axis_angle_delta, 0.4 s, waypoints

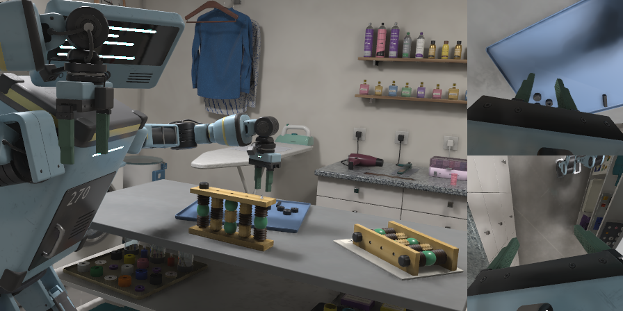R 308 -379 1193, 0 0 -100, 0 100 0, 110. L 474 541 959, 0 -2 -100, -80 60 -1, 42. Base. Camera 754 -1200 1338, -21 96 -15, 97 22 4

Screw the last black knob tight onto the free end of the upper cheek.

right position: 0.0 0.0 0.0
left position: 7.1 9.8 -5.7; rotation: 0.03 -0.01 1.00 11.0
base: 0.0 0.0 0.0
